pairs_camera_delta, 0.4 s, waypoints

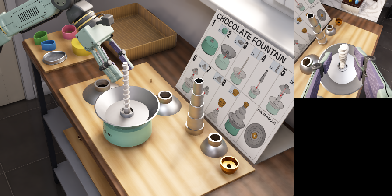R -71 -79 1185, 58 80 13, -55 51 -66, 49. Base. Camera 1767, 0 -79 -62

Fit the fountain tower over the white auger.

position x=-9 y=-74 z=-5 rotation rx=+0.0 ry=-1.0 rz=-0.9 grip=+11
